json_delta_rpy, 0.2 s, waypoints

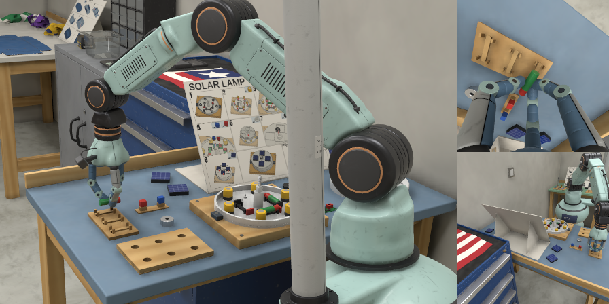R 546 207 46, -1 1 -100, 99 -15 -1, 7, tips 0 -23 146, 6 2 146, -5 2 147. Base. Camera -664 842 655, 73 -60 -34, -62 -78 4

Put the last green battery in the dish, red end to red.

{"arm": {"position": {"x": -59.5, "y": -68.6, "z": 25.3}, "rotation": {"roll": 2.3, "pitch": 3.5, "yaw": -21.8}, "grip": 0.04, "thumb": {"thumb_x": 0.0, "thumb_y": 10.7, "thumb_z": -4.5}, "index": {"index_x": -14.5, "index_y": -7.1, "index_z": -9.3}, "middle": {"middle_x": 15.4, "middle_y": -8.8, "middle_z": -10.1}}, "base": {"forward": 0.3, "left": 0.4, "turn_left": 0.0}}
